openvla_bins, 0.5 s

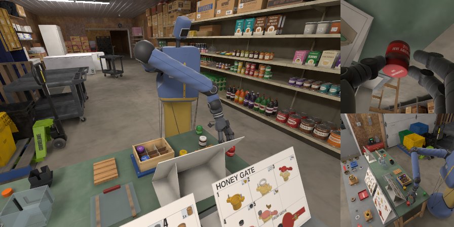R 351 192 943, 33 94 4, 65 -26 71, 41, tips 0 -31 177, 15 36 178, -15 29 178. Base. Camera 1485, -2 -90 -44

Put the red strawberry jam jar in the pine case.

85 79 103 124 101 112 43 128 128 128 128 128 128 128 128 128 128 128 128
